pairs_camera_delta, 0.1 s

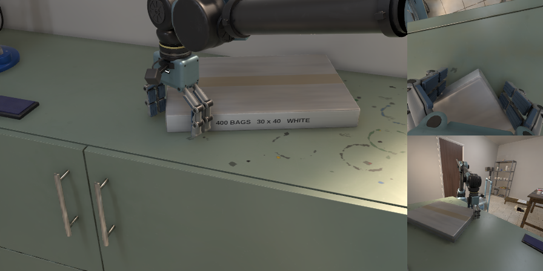R -54 -28 1060, 1 85 52, -73 -35 58, 120. Camera 549, -1 -85 -53

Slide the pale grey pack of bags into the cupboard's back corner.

position x=+25 y=-13 z=+19 rotation rx=+0.2 ry=+3.6 rz=+1.7 grip=-1
